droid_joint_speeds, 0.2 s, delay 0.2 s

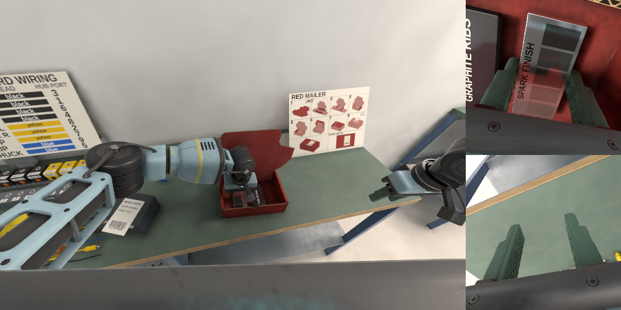R joints 66 93 -63 127 81 -75 35, 337 -436 177, 21 1 -98, -1 100 1, 45. L joints 86 3 -104 74 -99 73 -101, 441 -35 17, 0 0 -100, -8 100 0, 50. Torso joints 512. Base. Head -1 45. Camera 102 -2 589, 71 -2 -71, -2 -100 0

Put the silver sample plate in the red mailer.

[0.00, 0.00, 0.00, 0.00, 0.00, 0.00, 0.00, 0.59, -0.01, 0.00, 0.00, -0.03, 0.01, -0.01, -0.03, 0.44, 0.000, 0.000, 0.000, 0.00, 0.00, 0.00]
